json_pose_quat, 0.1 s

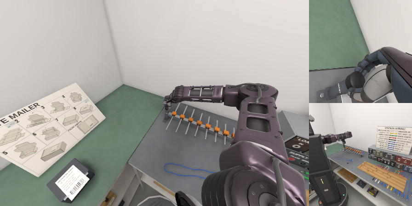R 519 -350 974, 0 0 -100, 98 -19 0, 28, tips 13 18 104, 20 59 105, 6 59 105, -9 35 47, -18 35 43. Base. Head -28 42. Camera 124 -43 1455, 65 -35 -67, -47 -88 0
{"arm": {"position": [0.519, -0.350, 0.974], "rotation": [0.001, 0.773, 0.635, 0.001], "gripper": 0.028, "thumb": [0.013, 0.018, 0.104], "index": [0.020, 0.059, 0.105], "middle": [0.006, 0.059, 0.105], "ring": [-0.009, 0.035, 0.047], "little": [-0.018, 0.035, 0.043]}, "base": [0.000, 0.000, 0.000], "head": [-0.490, 0.734]}

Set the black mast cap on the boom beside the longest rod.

{"arm": {"position": [0.519, -0.351, 0.968], "gripper": 0.013, "thumb": [0.014, 0.028, 0.102], "index": [0.019, 0.054, 0.104], "middle": [0.005, 0.054, 0.103]}, "head": [-0.487, 0.734]}
